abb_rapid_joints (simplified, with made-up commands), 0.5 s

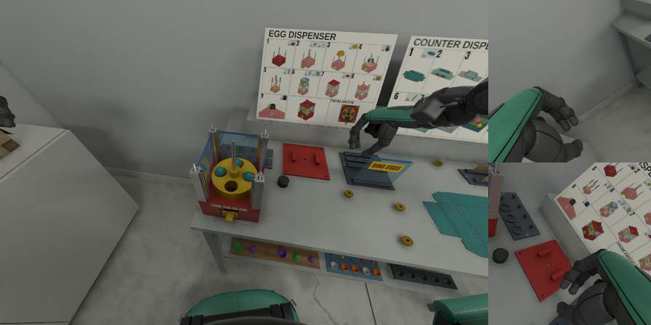R joints 102 99 -91 126 86 -58 14, 426 -344 989, -2 3 -100, 96 27 -1, 17, tips 15 31 124, 24 62 126, 6 63 125, -10 40 66, -22 39 59. L joints 72 96 -47 106 100 -69 -3, 456 433 1086, 0 -1 -100, -97 26 0, 19, tips 15 -30 124, 23 -64 125, 6 -64 126, -10 -40 66, -22 -39 60. Torso joints 245. Base. Head -6 41. Camera 136 -9 1295, 66 -8 -75, -11 -99 1
T_ROB_R: MoveAbsJ [102.1,99.1,-90.6,126.1,85.6,-58.1,13.9], v10, fine, tool0;
T_ROB_R: g_MoveTo 16.9;
T_ROB_R: Set_thumb [14.7,30.7,124.5];
T_ROB_R: Set_index [23.8,62.5,125.6];
T_ROB_R: Set_middle [5.9,62.8,125.5];
T_ROB_R: Set_ring [-9.7,40.1,65.8];
T_ROB_R: Set_little [-21.7,38.9,59.3];
T_ROB_L: MoveAbsJ [72.1,96.1,-47.4,106.1,100.0,-69.2,-2.9], v10, fine, tool0;
T_ROB_L: g_MoveTo 19.0;
T_ROB_L: Set_thumb [15.3,-30.0,124.3];
T_ROB_L: Set_index [23.4,-64.0,125.5];
T_ROB_L: Set_middle [6.3,-64.0,125.7];
T_ROB_L: Set_ring [-9.8,-40.1,65.8];
T_ROB_L: Set_little [-21.5,-39.1,59.9];
Set_torso [245.0];
Set_base [0.0,0.0,0.0];
Set_head [-6.1,41.4];

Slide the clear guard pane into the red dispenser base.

T_ROB_R: MoveAbsJ [102.5,102.8,-95.3,117.2,73.6,-59.4,29.4], v300, fine, tool0;
T_ROB_R: g_MoveTo 17.0;
T_ROB_R: Set_thumb [14.7,30.8,124.5];
T_ROB_R: Set_index [23.8,62.4,125.7];
T_ROB_R: Set_middle [5.8,62.7,125.5];
T_ROB_R: Set_ring [-9.8,40.2,65.4];
T_ROB_R: Set_little [-21.5,38.7,58.8];
T_ROB_L: MoveAbsJ [71.9,96.1,-47.6,106.2,100.0,-68.9,-2.9], v10, fine, tool0;
T_ROB_L: g_MoveTo 19.1;
T_ROB_L: Set_thumb [15.3,-30.1,124.3];
T_ROB_L: Set_middle [6.2,-63.9,125.7];
T_ROB_L: Set_ring [-9.8,-40.1,65.9];
T_ROB_L: Set_little [-21.4,-39.2,60.0];
Set_torso [247.0];
Set_head [-6.0,41.4];
